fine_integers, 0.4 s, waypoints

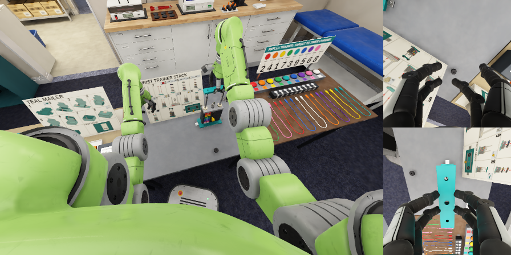R 629 -15 327, 0 0 -100, 89 45 0, 25, tips 18 -21 145, 18 20 146, -18 20 146, -18 -21 146. L 496 351 206, 1 0 -100, -86 51 -1, 73, tips 18 71 146, 18 -18 146, -18 -18 147, -18 18 147. Base. Camera 100 14 801, 49 10 -87, 19 -98 0
62906,-1459,32659,-16476,-26699,31,2514,1819,-2094,14539,1842,2020,14573,-1842,2007,14585,-1842,-2115,14555,49610,35103,20606,-15465,27310,-101,7276,1829,7086,14617,1842,-1790,14637,-1842,-1771,14656,-1842,1778,14715,0,0,0

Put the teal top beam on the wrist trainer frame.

62995,-1572,32221,-16593,-26628,-141,1023,1823,661,13179,1842,-1953,12296,-1842,-1961,12315,-1842,1838,12334,49642,35117,20582,-15461,27305,-90,7288,1824,7090,14613,1842,-1796,14632,-1842,-1756,14669,-1842,1800,14647,18,-14,-2
